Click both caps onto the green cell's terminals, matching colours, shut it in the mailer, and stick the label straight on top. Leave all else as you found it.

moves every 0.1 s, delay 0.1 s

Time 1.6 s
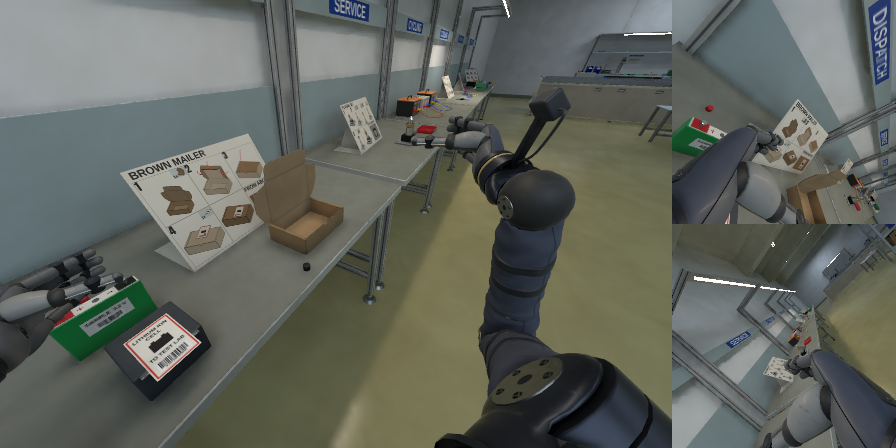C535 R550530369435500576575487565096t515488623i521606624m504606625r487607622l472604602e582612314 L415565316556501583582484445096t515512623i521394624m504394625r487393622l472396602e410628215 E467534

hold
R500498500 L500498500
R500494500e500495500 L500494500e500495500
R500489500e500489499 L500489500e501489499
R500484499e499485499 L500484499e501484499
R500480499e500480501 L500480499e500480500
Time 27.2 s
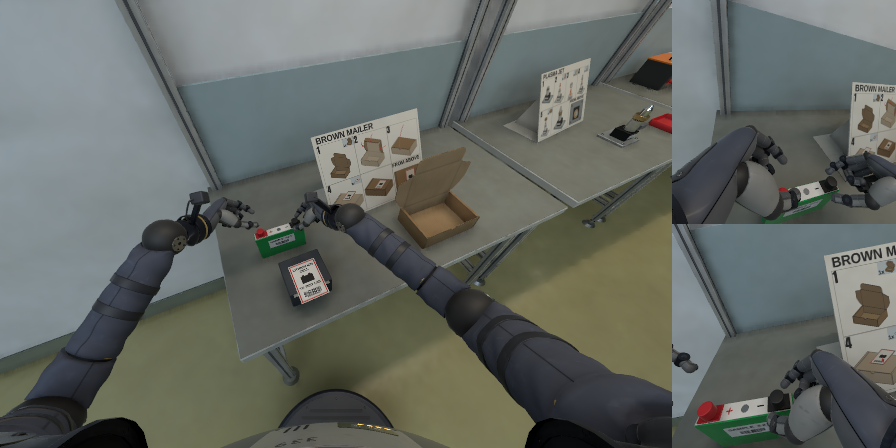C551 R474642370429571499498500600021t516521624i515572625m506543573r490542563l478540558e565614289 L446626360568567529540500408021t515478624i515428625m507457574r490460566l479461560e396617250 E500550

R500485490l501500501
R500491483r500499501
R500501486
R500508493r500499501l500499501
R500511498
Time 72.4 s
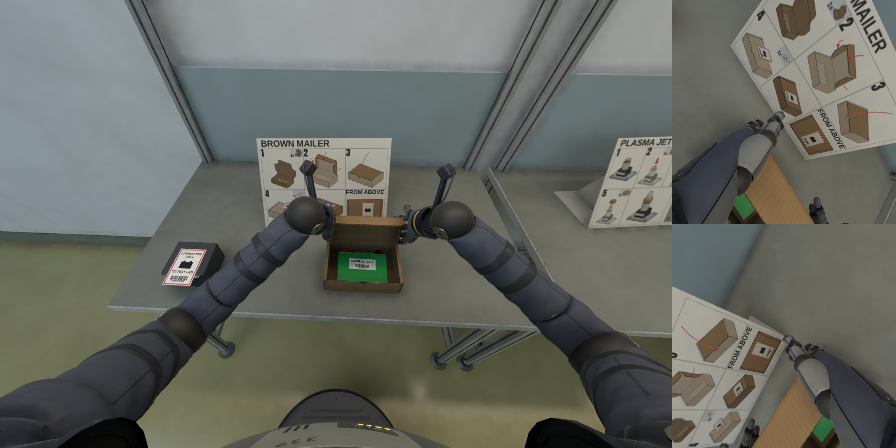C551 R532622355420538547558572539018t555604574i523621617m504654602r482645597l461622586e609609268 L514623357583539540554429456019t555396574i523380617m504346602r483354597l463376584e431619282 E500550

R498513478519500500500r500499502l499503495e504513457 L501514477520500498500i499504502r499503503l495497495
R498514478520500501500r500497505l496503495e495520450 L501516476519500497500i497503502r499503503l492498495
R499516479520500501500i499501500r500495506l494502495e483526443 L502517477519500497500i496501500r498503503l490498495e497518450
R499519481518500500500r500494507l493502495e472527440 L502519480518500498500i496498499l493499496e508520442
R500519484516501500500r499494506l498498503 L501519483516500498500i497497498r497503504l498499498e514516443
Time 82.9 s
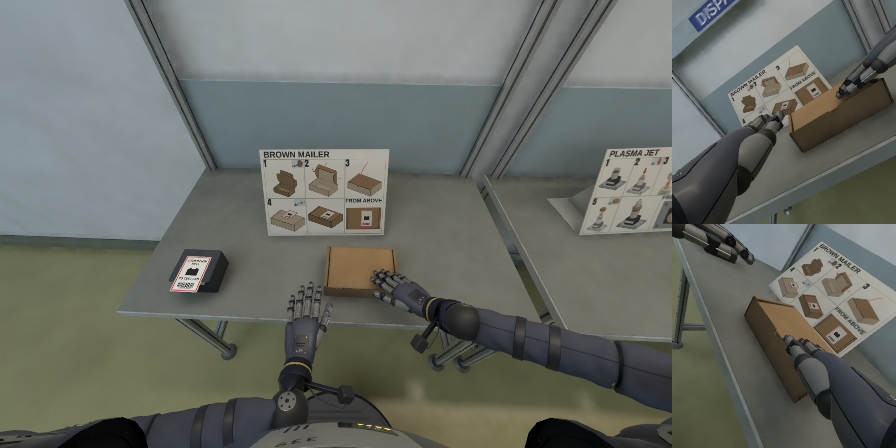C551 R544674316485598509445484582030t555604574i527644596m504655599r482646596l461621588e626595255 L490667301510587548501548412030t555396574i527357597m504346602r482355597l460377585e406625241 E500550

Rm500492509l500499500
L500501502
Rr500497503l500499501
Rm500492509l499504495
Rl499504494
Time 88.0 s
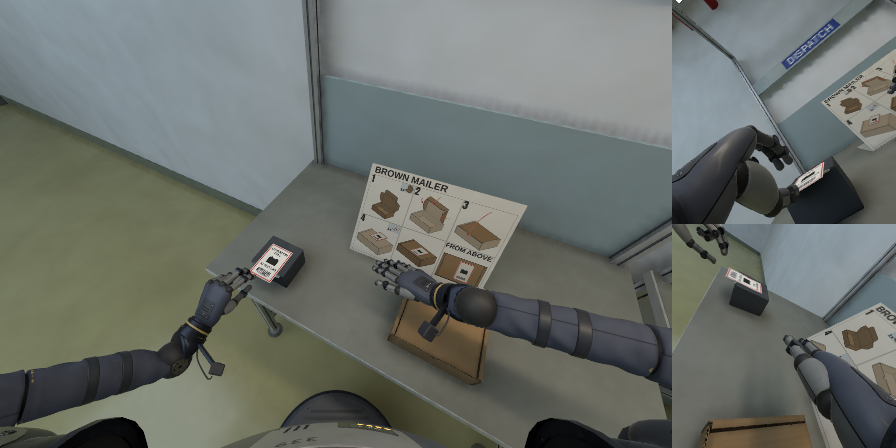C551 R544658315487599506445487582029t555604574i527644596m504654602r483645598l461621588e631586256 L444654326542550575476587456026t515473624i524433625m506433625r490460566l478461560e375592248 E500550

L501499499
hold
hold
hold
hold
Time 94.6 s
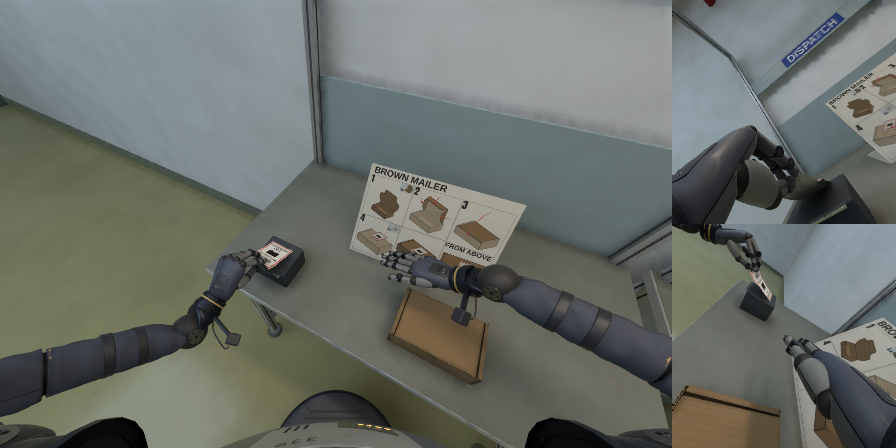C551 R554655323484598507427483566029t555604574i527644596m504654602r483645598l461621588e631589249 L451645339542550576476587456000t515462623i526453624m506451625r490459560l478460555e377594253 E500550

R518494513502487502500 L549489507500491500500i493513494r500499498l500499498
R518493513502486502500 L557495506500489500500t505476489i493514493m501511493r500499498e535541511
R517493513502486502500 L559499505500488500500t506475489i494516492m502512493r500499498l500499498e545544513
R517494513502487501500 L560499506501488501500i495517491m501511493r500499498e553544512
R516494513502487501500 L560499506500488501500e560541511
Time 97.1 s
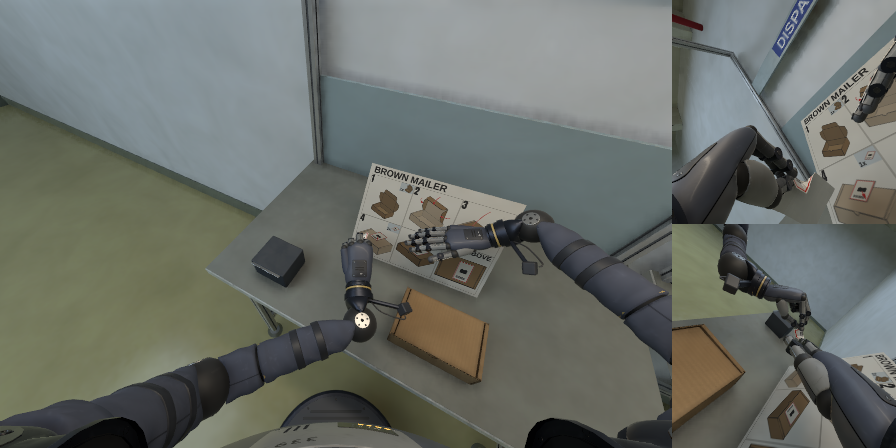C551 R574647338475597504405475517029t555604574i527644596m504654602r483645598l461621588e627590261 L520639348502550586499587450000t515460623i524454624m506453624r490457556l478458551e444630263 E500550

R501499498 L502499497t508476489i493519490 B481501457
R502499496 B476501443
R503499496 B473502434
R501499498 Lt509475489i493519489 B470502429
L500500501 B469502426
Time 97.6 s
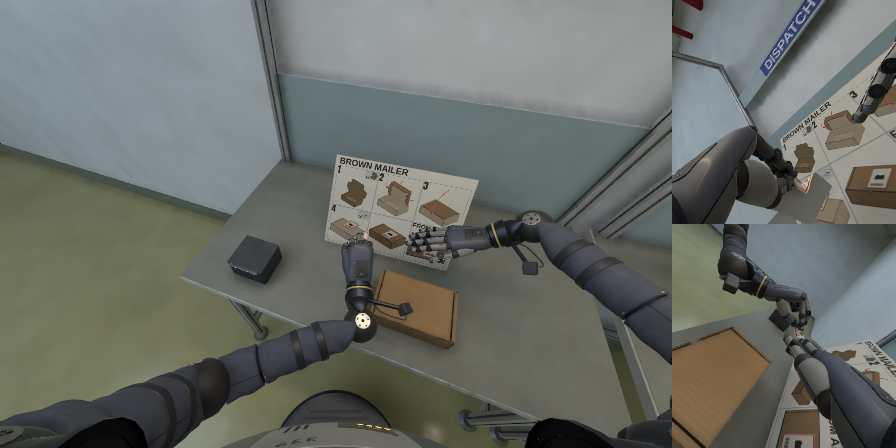C551 R575647338475597504405475517029t555604574i527644596m504654602r483645598l461621588e627590261 L520639348502550587499587450000t515460623i523454624m506454624r490457556l478458551e444630264 E500550

B469502427
B471502431
B474502439
L499500500 B479502450
L498501501 B484501465
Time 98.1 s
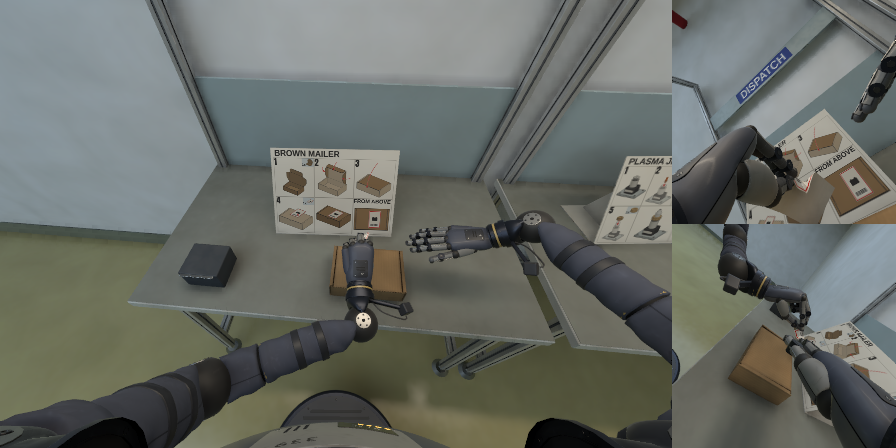C551 R575647338475597504405474517029t555604574i527644596m504654602r483645598l461621588e627590261 L521639348502550587499587450000t515460623i523454624m506454624r490457556l478458551e444630264 E500550

L497501502 B491501481
R497501503
R497501503 L498501502
Li492520488m499511494
hold
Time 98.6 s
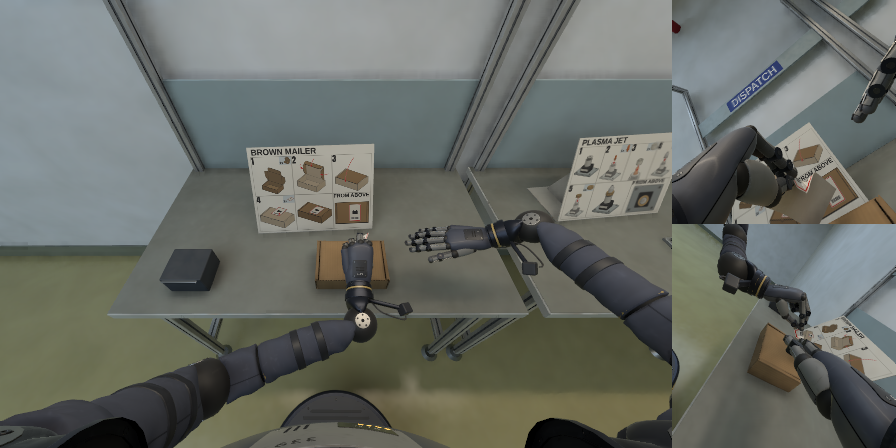C551 R575647338475597504405475517029t555604574i527644596m504654602r483645598l461621588e627590261 L520639348502550587499587450000t515460623i523454624m506454624r490457556l478458551e444630263 E500550

hold
hold
hold
hold
R494507507 L500500500 B500500500
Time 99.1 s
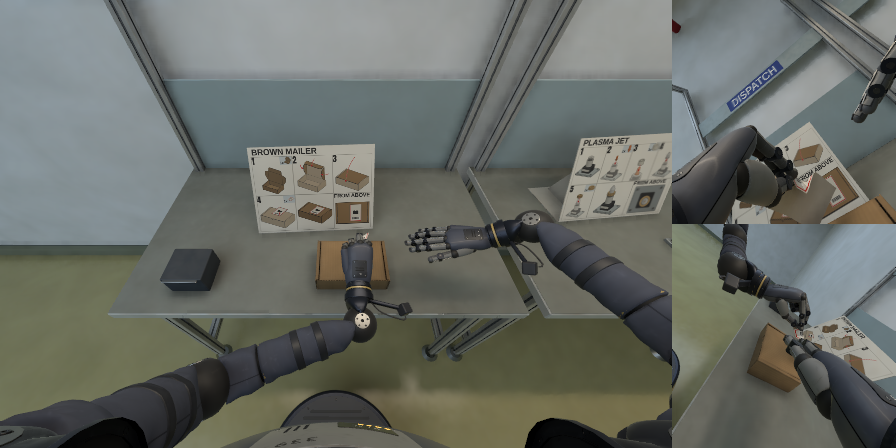C551 R574647339475597504405475517029t555604574i527644596m504654602r483645598l461621588e627590261 L520639348502550587499587450000t515459623i524455624m505454625r490457556l478458551e444630264 E500550

R487516514 L500500498
R479525522 L500500498
R475529528 L500500499
R477526525 L500500499t510475488i492520488m499511493
R484519518
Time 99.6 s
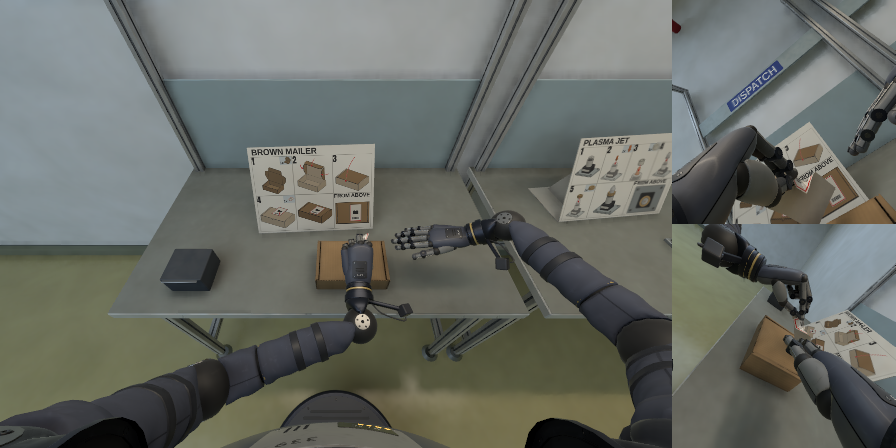C551 R566657348475597504405474517029t555604574i527644596m504654602r483645598l461621588e617598271 L520639347502550587499587450000t515459623i524455624m505454625r490457556l478458551e444630263 E500550

R492510508 L500500498
hold
hold
hold
hold
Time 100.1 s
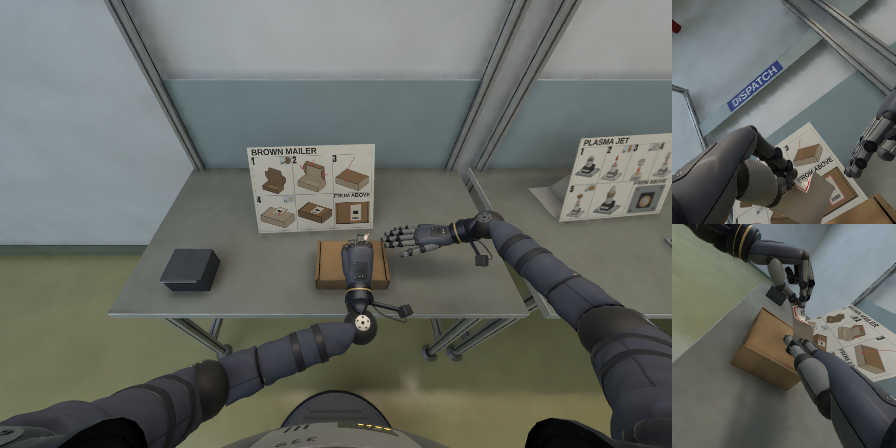C551 R562663352475597504405475517029t555604574i527644596m504654602r483645598l461621588e611601276 L520639347502550587499587450000t515459623i523455624m506454624r490457556l478458551e444630263 E500550

hold
R500499500
R499499500
hold
hold
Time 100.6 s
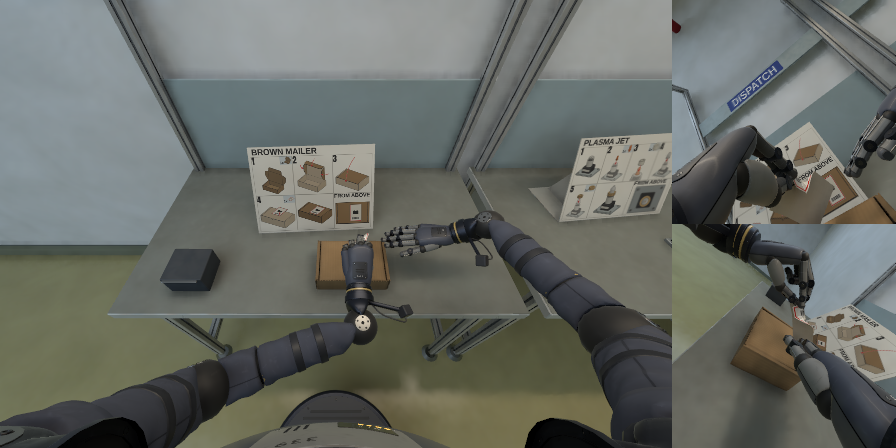C551 R562662352475597504405475517029t555604574i527644596m504654602r483645598l461621588e611601275 L520639347502550587499587450000t515459623i523455624m506454624r490457556l478458551e444630263 E500550

hold
L500492500t511481492i494515492m499508495l500500499
L500484500t509486495i496512494m499505497
L500481500t507489497i496509496
L500483500t506492498i498507497m501504498
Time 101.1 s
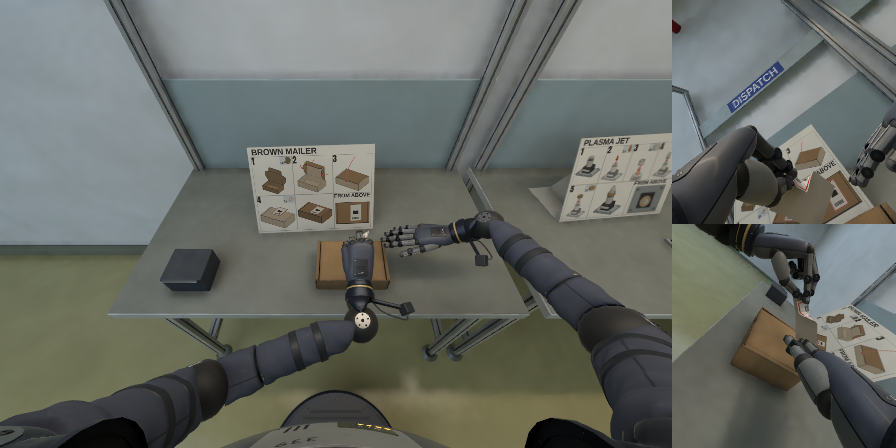C551 R562662352475597504405475517029t555604574i527644596m504654602r483645598l461621588e611601275 L521634347502550586499586450000t514459623i522453624m505454624r490457556l478458551e443630263 E500550

L499490500t506493498i500507497m501502499
Lt504493498i501507498m501500500
L500499500t503494498m500499501l500500501
Lt502495498
Lr500501501l501501501
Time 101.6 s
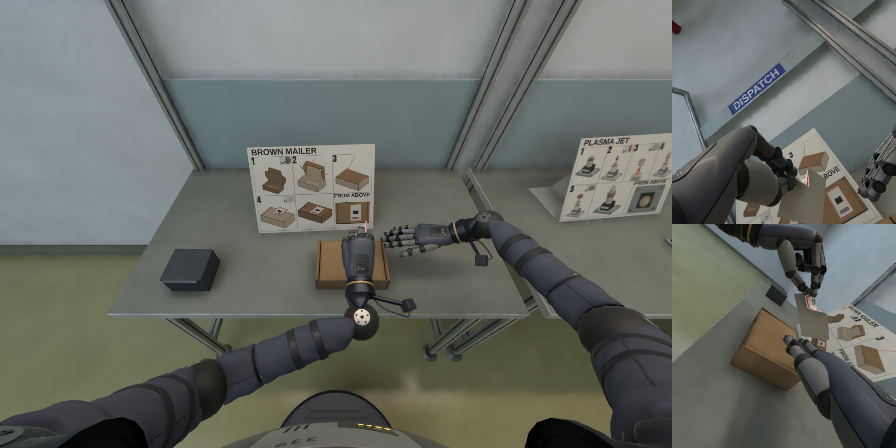C551 R562662352475597504405475517029t555604574i527644596m504654602r483645598l461621588e611601275 L520631347502550586499586450000t516461624i524452625m506454625r490457556l478458551e443630263 E500550

Lt502496499i498505498m500500499
Lm500501499l501501501
Li498505498r500500501
Lt500501500i500498501m500497501r500500499l501500500
Lt500501500m500498501r500500499
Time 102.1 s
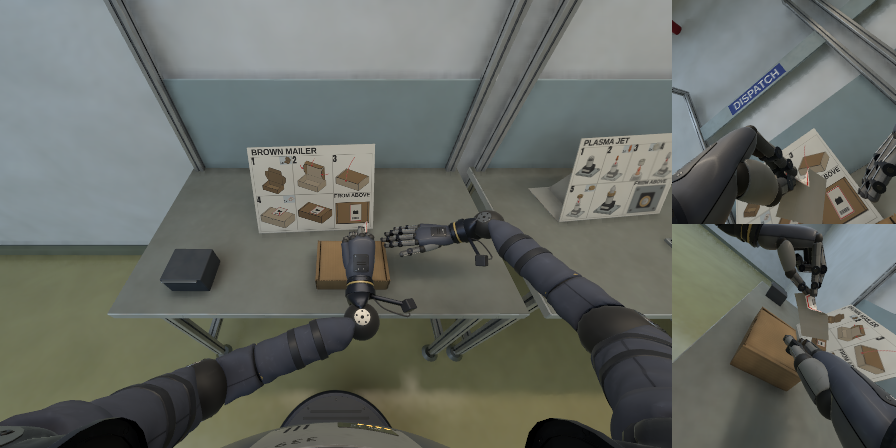C551 R562662352475597504405475517029t555604574i527644596m504654602r483645598l461621588e611601275 L520631347502550587499587450000t516461624i524452625m506453625r490458558l479459552e443630263 E500550

Lt501500500
Lt500499500i500498500m500498500
hold
Lm500498501
Li501498501m500498501
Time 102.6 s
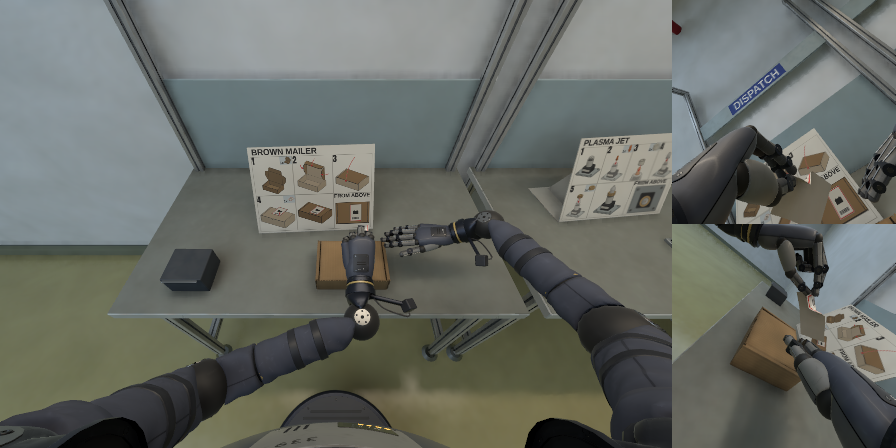C551 R562662352475597504405475517029t555604574i527644596m504654602r483645598l461621588e611601275 L520631347502550587499587450000t516461624i524449625m506449626r490458557l479459552e443630263 E500550

hold
hold
Li500498500
hold
Li500499500
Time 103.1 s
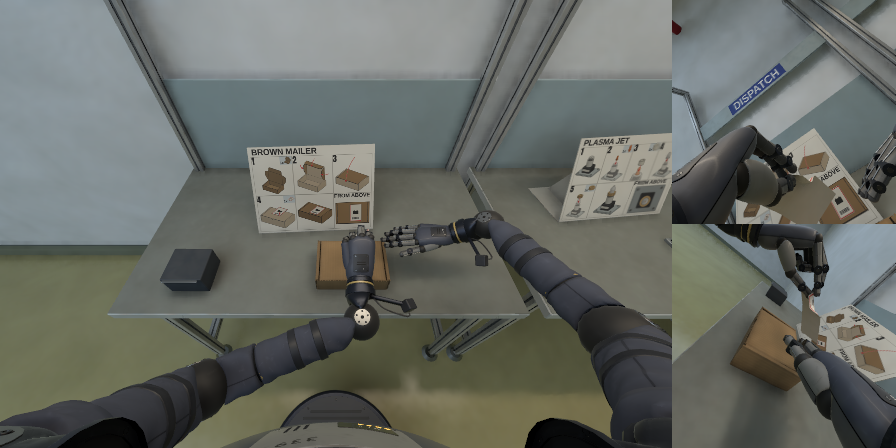C551 R562662352475597504405475517029t555604574i527644596m504654602r483645598l461621588e611601275 L520631347502550587499587450000t516461624i524447626m506448627r490458557l479459552e443630263 E500550

Li500502500
L500501500
L501508501i500501500
L503515502i500498500
L504518503i500498500
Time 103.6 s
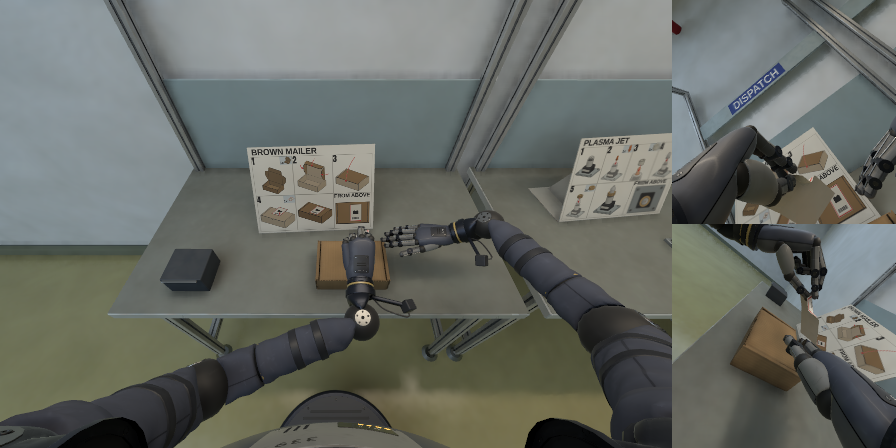C551 R562662352475597504405475517029t555604574i527644596m504654602r483645598l461621588e611601275 L521633347502550587499587450000t516461624i525447627m506448627r490458557l479459552e444630263 E500550

L503518502
L502516500i501498501
L501515497i501498501
L500514494
L500515491i500498500
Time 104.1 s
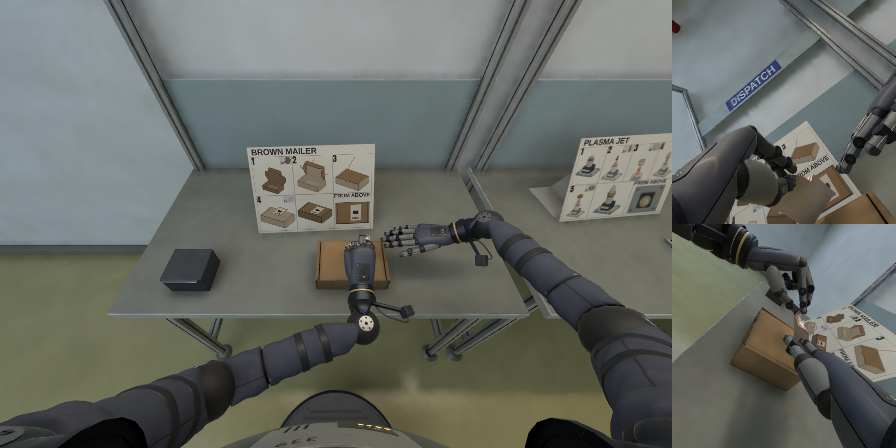C551 R562662352475597504405475517029t555604574i527644596m504654602r483645598l461621588e611601275 L522642347502550587499587450000t516461624i524447626m506448627r490458557l479459552e446630263 E500550

L501516491i500498501
L501515492i501498501
L501516492
L501517492i501498500
L501516492i500498501
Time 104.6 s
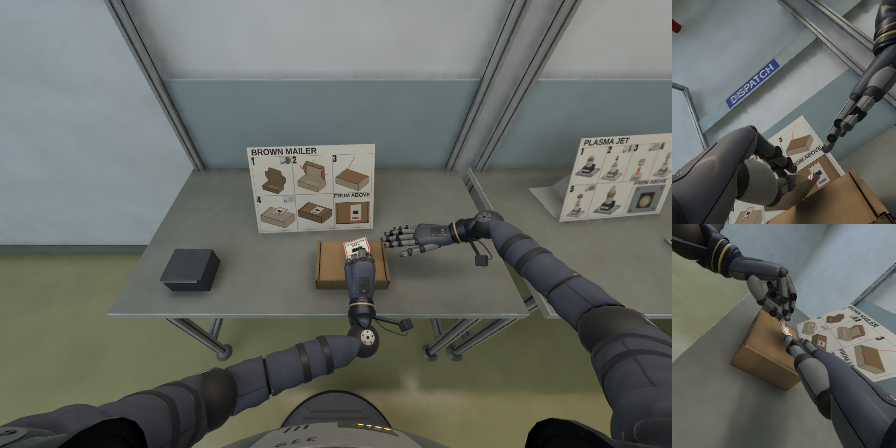C551 R562662352475597504405475517029t555604574i527644596m504654602r483645598l461621588e611601275 L523651343502550587499587450000t516461624i525448626m506448627r490458557l479459552e447631260 E500550

L501515493i500498501
L501514495
L500512496i501498500
L500507498i501498501
L500503499i501498501
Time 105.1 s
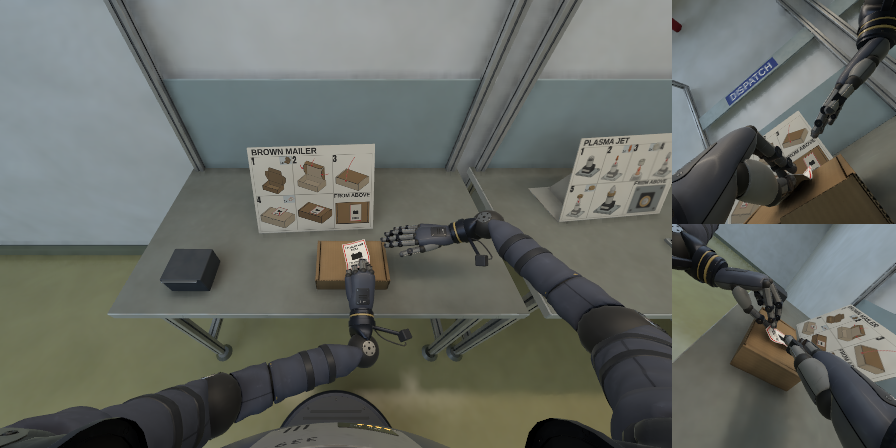C551 R562662352475597504405475517029t555604574i527644596m504654602r483645598l461621588e611601275 L523658340502550587499587450000t516461624i524447626m506448627r490458557l479459552e449632258 E500550

hold
Li500498500
Li500498501
L499500499500502500500i500498501e494499504
L499500497500504500500
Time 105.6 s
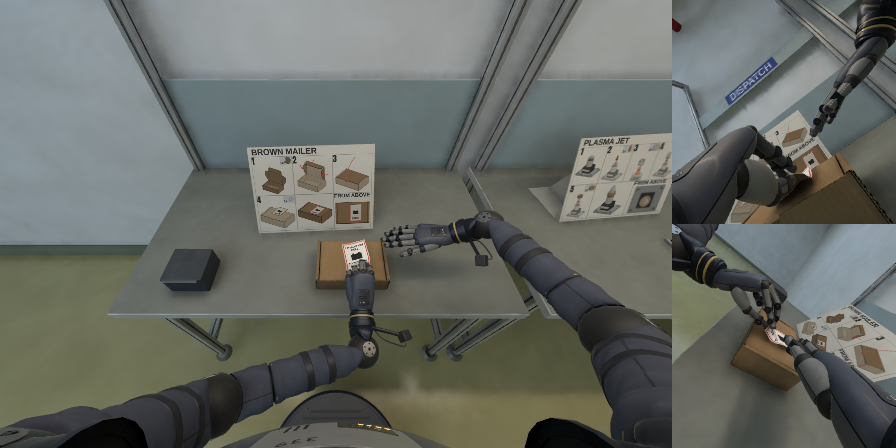C551 R562662352475597504405475517029t555604574i527644596m504654602r483645598l461621588e611601275 L523659339503550586499587450000t516461624i525445627m506448627r490458557l479459552e450632258 E500550

L499499497500505500500i501499500
L500500497500505500500
L500500497500505500500i501498501
L500500497500505500500i500498501
hold
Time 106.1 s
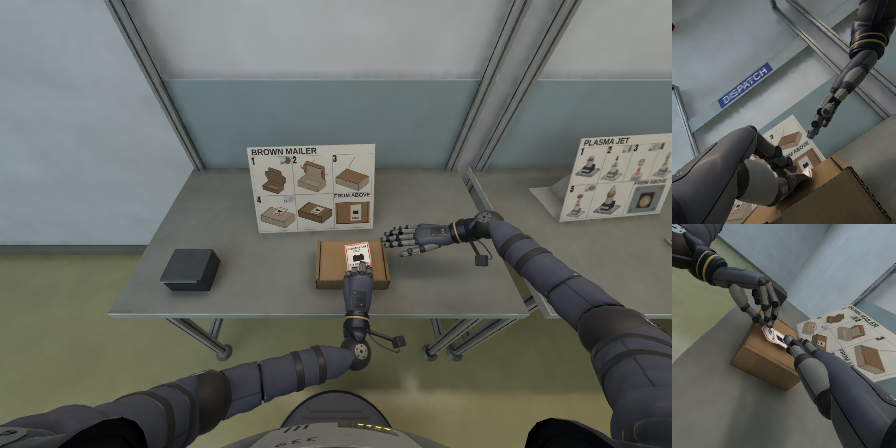C551 R562662352475597504405475517029t555604574i527644596m504654602r483645598l461621588e611601275 L523659338510550586495587450000t516461624i525446627m506448627r490458557l479459552e444632259 E500550

L500500500500501500500i500498500
Li501498501
Li501498501
R499500500
R491502500 Li501498500
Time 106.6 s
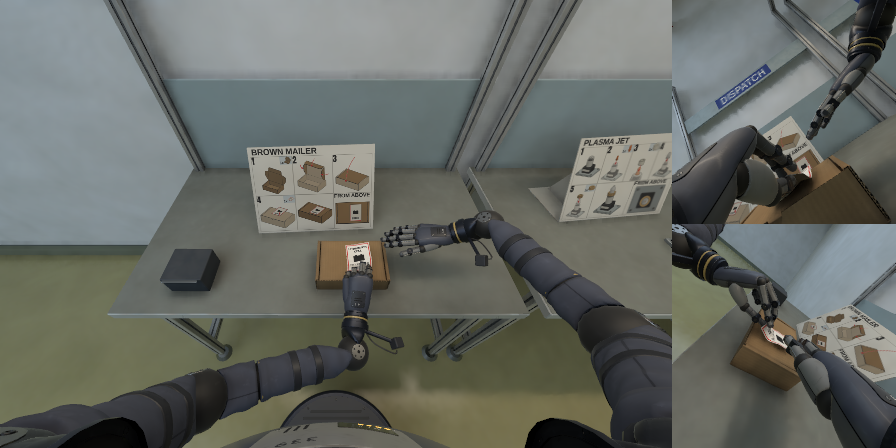C551 R562662352475597504405475517029t555604574i527644596m504654602r483645598l461621588e611601275 L523659338512550586494586450000t516461624i525444627m506448627r490458557l479459552e443631259 E500550

R482505500 Li501498501
R474508500 Li500498501
R471509501
R471510500e489505506 Li500498500
R475512500 Li501498500
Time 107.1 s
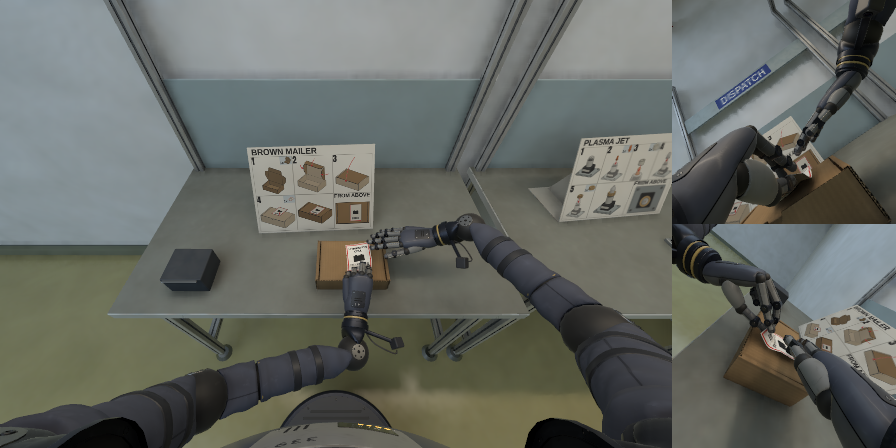C551 R550666353475597504405475517029t555604574i527644596m504654602r483645598l461621588e607604277 L523659338512550586494586450000t516461624i525445627m506448627r490458557l479459552e443631259 E500550

R484514500 Li501498501
R494517500 Li501498501
R500517500
R502516500 Li500498500
R502514500 Li500498501
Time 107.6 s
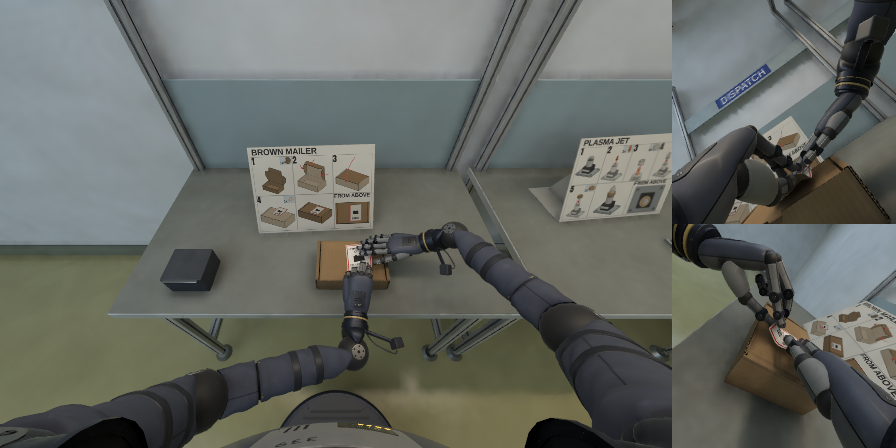C551 R545675353475597504405475517029t555604574i527644596m504654602r483645598l461621588e601607279 L523659338512550586494586450000t516461624i525445627m506448627r490458557l479459552e443631259 E500550

R502513500m500497503 Li501498501
R503514499i500499501m500497503
R504516498m499497503 Li501499500
R504514498i500497504m499496504l500502497
Rr499496505 Li500498501
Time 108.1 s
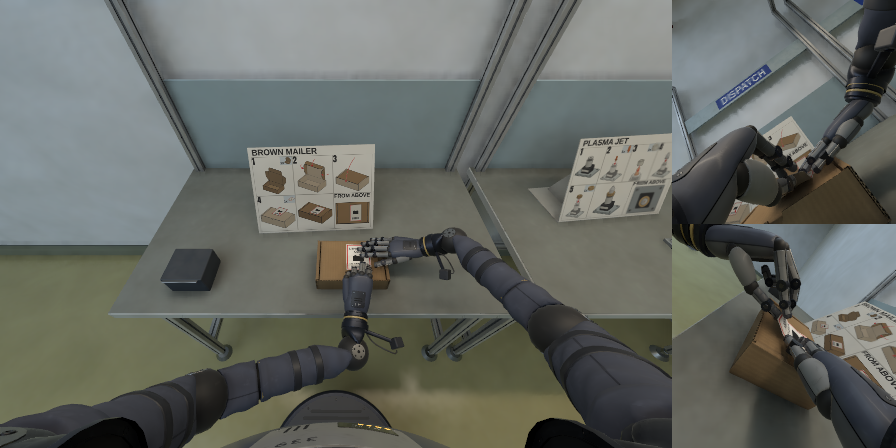C551 R545679354471596506406471517033t555604574i527647592m505658596r483648593l460622586e598610280 L523659338512550586494587450000t516462624i525445627m506447627r490458557l479459552e443631260 E500550

Rm499493508l500501498 Li500498501
R503510498i500495506m499492509r499495506l500501498
Ri500494507m499492510r499494507l500501498 Lt499502500i499500498m500496498r500502508l500502506
Ri500494508m499492510r499493508l500501497 Lt499508500i499492499m500490499
Ri500493508m499491510r499493508l500501497 Lt499509500i499490500
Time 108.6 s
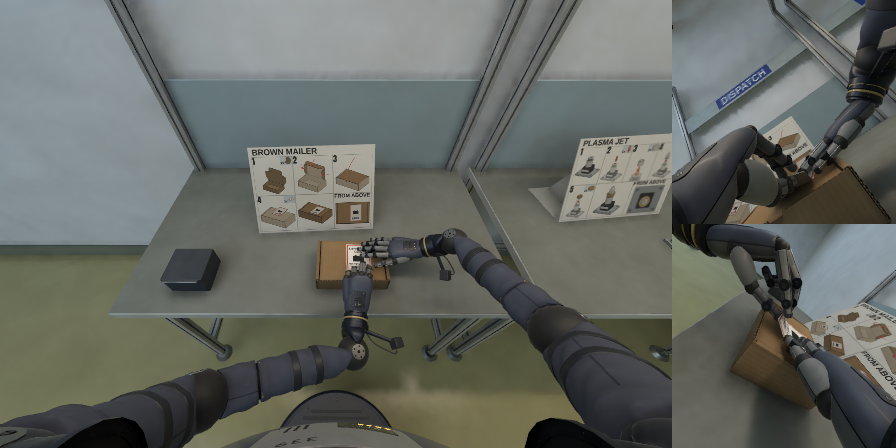C551 R545679354471595507406470517032t555604574i527647593m505657597r483648594l460622586e597610280 L523659338512550586494587450003t516463624i524445626m506446625r490459561l479461555e443631260 E500550

Ri500492509m499492509r499492509l500501497 Lt499507499i499494499m500494500l500500502
Ri500491509m499492509l499501496 Lt499504500r500500502l500500502
Rm499490511r499492509l499502495 Lt499500500i500501499
Ri500491509m499490512r499491510l500501497 L500501500t500498500
Ri500492509m499490512l500499502 L500501495t500497500
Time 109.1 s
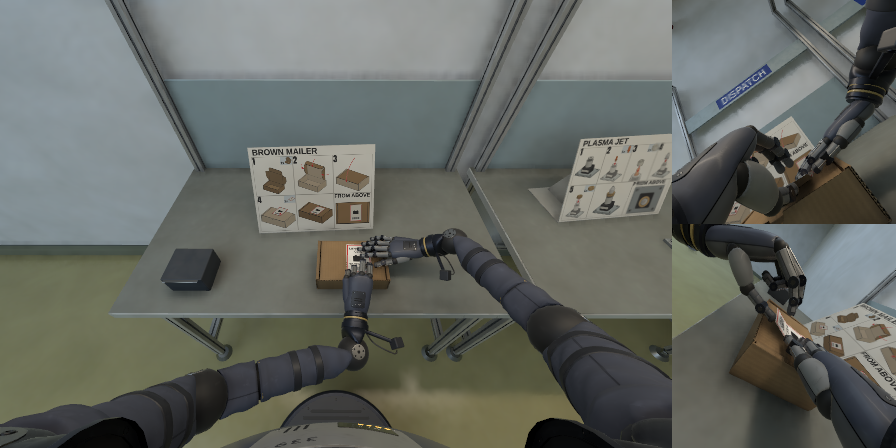C551 R545678354470595506406470517031t555604574i527645595m504656598r482647595l460624583e598610280 L523659338512550586494587450019t515471624i523438625m506438625r490460566l479461559e443631260 E500550

Ri500492509m499490511r499491510l500500501 L501500490
Ri500492509l500499503 L501500487
Ri500491509m499489512r499491509l500500501 L500501486
L500501486
Ri500491509m499489512l500501499 L501500488
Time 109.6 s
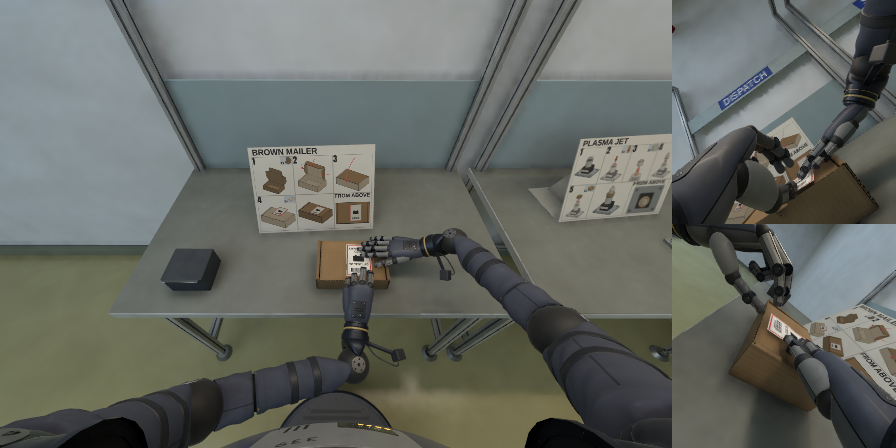C551 R545678354470595507406469516030t555604574i526644596m504655600r482645597l460623585e598610280 L523659331512550586494587450017t515469624i524438625m506437625r490460566l479461559e442632257 E500550

Rm499488511r500491509 L501501494
hold
Ri501492509m499489511
Rm499489511
Rm500488512
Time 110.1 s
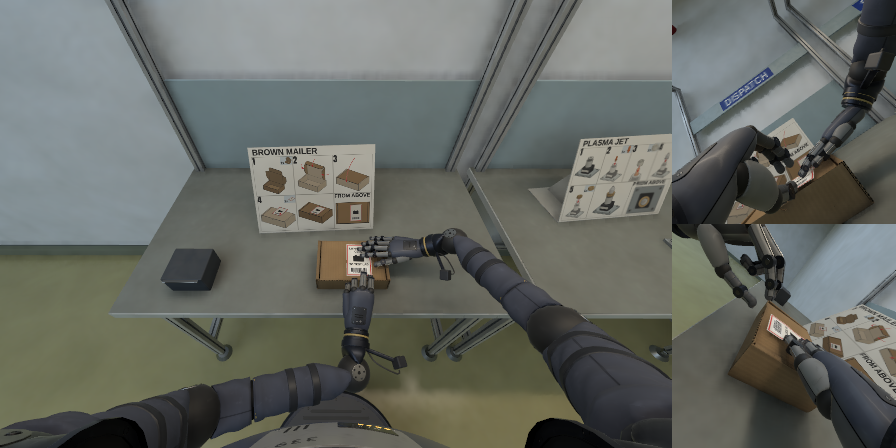C551 R545678354470595507406469516029t555604574i526644597m504654601r482645597l460624583e598610280 L523659328512550586494587450017t515469624i524438625m506437625r490460566l479461559e441633254 E500550

Ri501492508
Ri501493507 L501501502
L502501503
Ri501492508m499488513
Rm499487513
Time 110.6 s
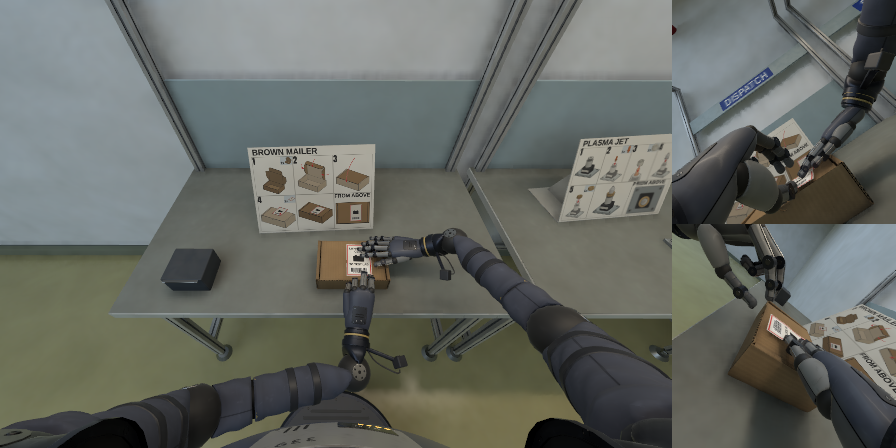C551 R545678354469595507406469516029t555604574i527644597m504654601r482645597l460624583e598610280 L524659328512550586494587450017t515469624i524438625m506437625r490460566l479461559e442633255 E500550

hold
Rm499488512
R502512498m499487513 L498500497t500509500i500491500m500491500
R497508498r500492508 L494498489t500517500i500483500m500483500
R489506498 L487496482
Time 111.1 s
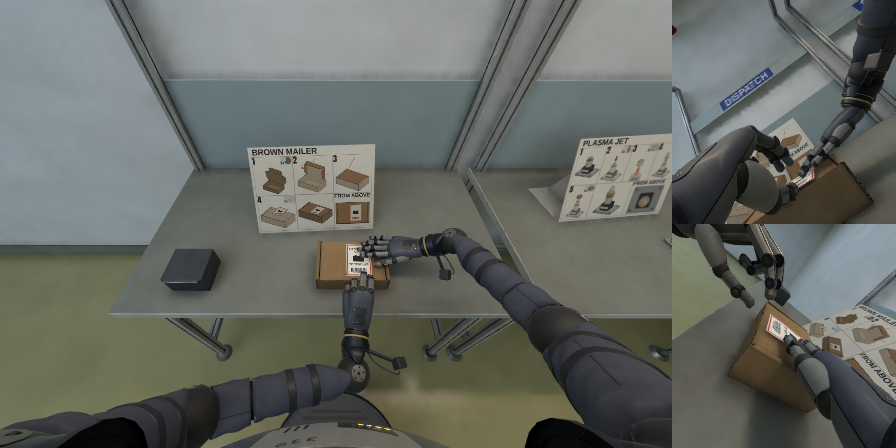C551 R544678354469595507406469517028t555604574i527642598m504653602r482644599l460624583e597610280 L523658327512550586494587450026t515473624i524433625m506432625r490460566l479461559e441633254 E500550

R480507497r500494506 L477494477499499500500
R477508491i500496504m500489510 L466493477498498500500
R483509483m501489509 L456493483498496499500
R491510476r501497503e513499490 L451494487498495500500e459491488
R496511471i501498502m504492507r502498502 L451494488497495500500
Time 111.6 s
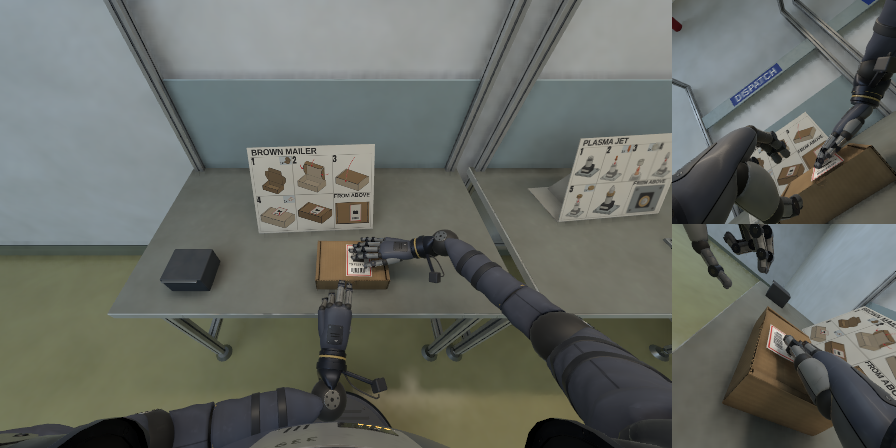C551 R537676350470595507407470518025t555604574i525639601m500649606r481640602l460624583e598611277 L506655315509553585496585448050t515486624i524421625m506421625r490460566l479461559e426632245 E500550

R502512470i502498502m504493506r502499502 L453494489497496500500
R506511470i502499501m505494506r502499501 L455495490497496500500
R512510476i502499501r502498502 L461496491498496501500
R519509485i502499500m506492508r502497503 L471496494499497501500
R525508493i502500500m506492508r502499501 L483498497499498500500
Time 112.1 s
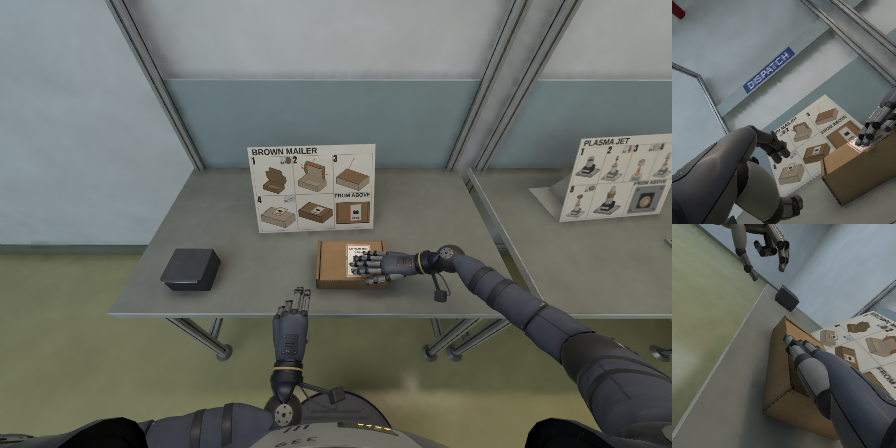C551 R539677338472596506406471518027t555604574i527641599m502653603r482644599l460625583e607611268 L482652309502557582499582443050t515486624i524421625m506421625r490460566l479461559e405624239 E500550

R529508497i501500500m505492508 L494499500
R529504498
R529498499i499499501m500492509
R527490499 L501501500
R526480498i499501499m499493507r499499501
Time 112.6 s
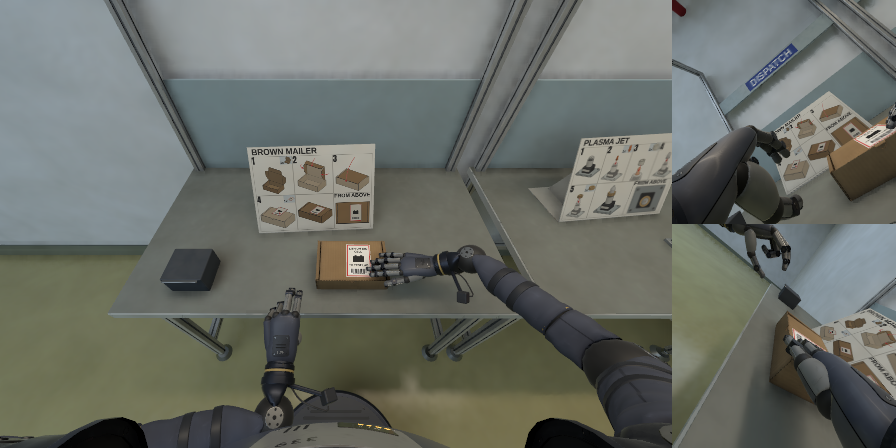C551 R552676336473596505405473517027t555604574i528642599m508651604r484643599l460625583e612608265 L478651309501558582500582442050t515486624i524421625m506421625r490460566l479461559e401622237 E500550

R530473495i499502498m498494506r499502498e524478492
R540471491m497505495e527474487
R546471488m497507493
R547472488
R541477490m499503496 L500500500
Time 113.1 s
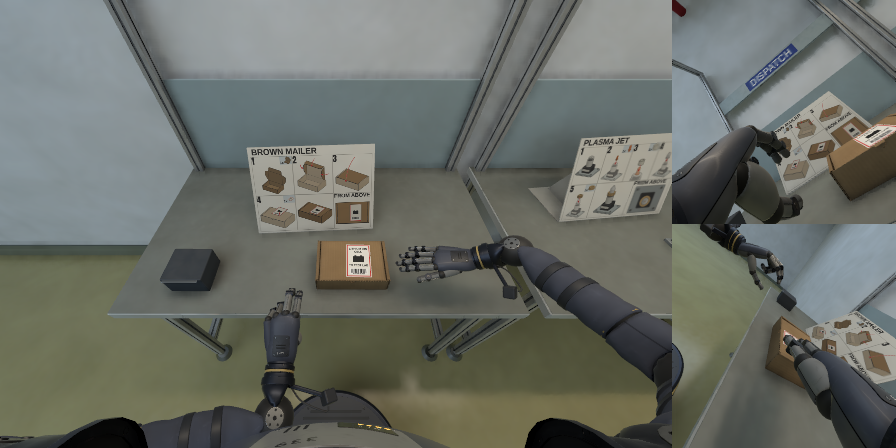C551 R573661332475597505405475517028t555604574i527643597m505651605r483645598l460625583e624597258 L478651308501558582500582442050t515486624i524421625m506421625r490460566l479461559e401622237 E500550

R530482492
R518490495
R507496499m500501499
hold
R500500500
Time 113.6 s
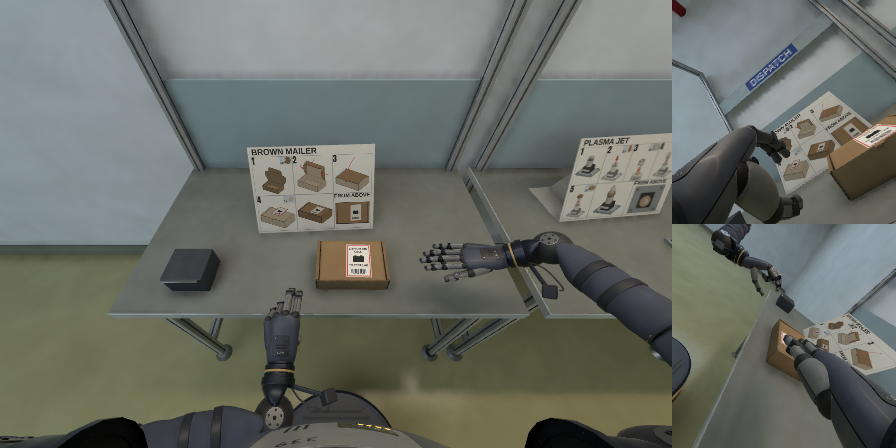C551 R584655329475597504405474517029t555604574i527643597m504653602r483645598l460625583e630589253 L478651308501558582500582442050t515486624i524421625m506421625r490460566l479461559e401622237 E500550

hold
hold
hold
L499500498
hold
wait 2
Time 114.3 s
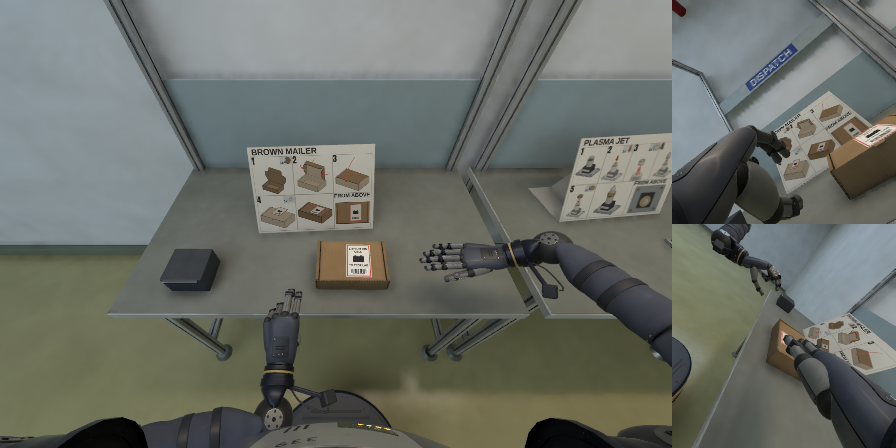C551 R584655329475597504405475517029t555604574i527643597m504654602r483645598l460625583e630589253 L478651308501558582500582442050t515486624i524421625m506421625r490460566l479461559e401622237 E500550

hold
hold
hold
hold
hold
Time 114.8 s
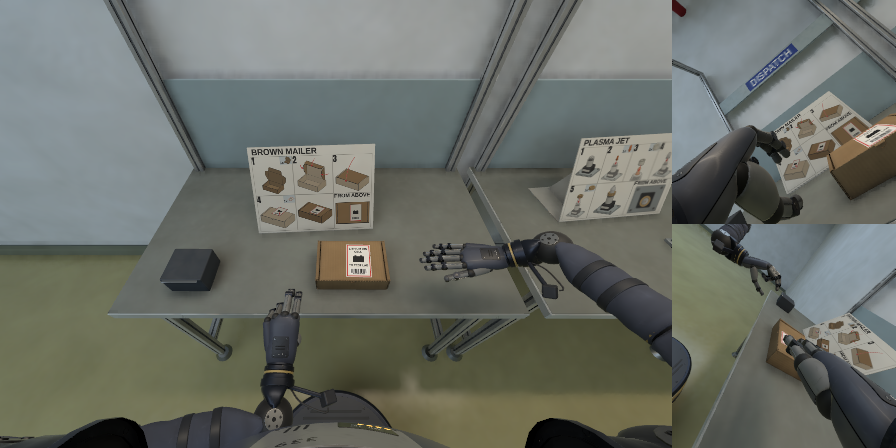C551 R584655329475597504405475517029t555604574i527643597m504654602r483645598l460625583e630589253 L478651308501558582500582442050t515486624i524421625m506421625r490460566l479461559e401622237 E500550

hold
hold
hold
hold
hold
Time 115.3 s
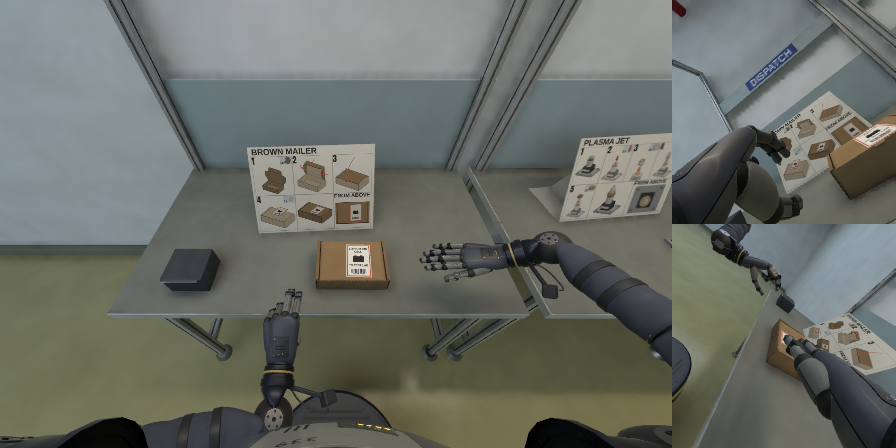C551 R584655329475597504405475517029t555604574i527643597m504654602r483645598l460625583e630589253 L478651308501558582500582442050t515486624i524421625m506421625r490460566l479461559e401622237 E500550

done
